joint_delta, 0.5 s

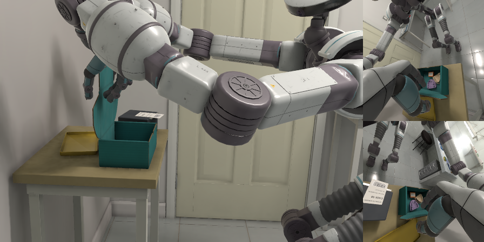R joints 128 26 -71 80 114 -88 -89, 798 25 216, 35 16 -92, -75 64 -17, 40, tips 21 27 153, 29 88 155, 6 89 154. L joints 118 45 -55 80 112 -106 -103, 797 262 214, 34 -16 -93, 74 66 16, 40, tips 21 -28 153, 30 -88 154, 6 -88 154. Torso joints 274. Base. Camera 531 1334 431, 4 -97 -25, -100 -5 3

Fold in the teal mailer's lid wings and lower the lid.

R499499500497499500498499t500499499i500500500m500500500 L500499500496499499498501t500500500i500500500m500500500 B500500500
